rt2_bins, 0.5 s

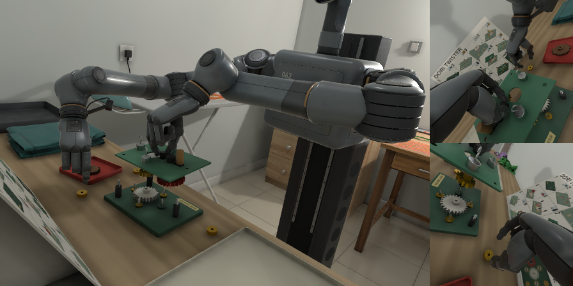R 675 -223 66, 0 1 -100, 33 94 1, 21, tips 17 20 124, 26 72 125, 6 44 75, -13 41 66. L 547 -63 166, 1 5 -100, -97 26 0, 0, tips 17 -35 123, 24 -58 124, 6 -45 64, -14 -43 57. Camera 917 500 426, -65 -69 -32, -75 65 13

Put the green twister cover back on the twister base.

0 131 126 108 127 128 127 197 128 128 128 128 128 128 128 128 128 128 128 128 125 109 88 128 128 128 255 128 128 128 128 128 128 128 128 128 128 128 128
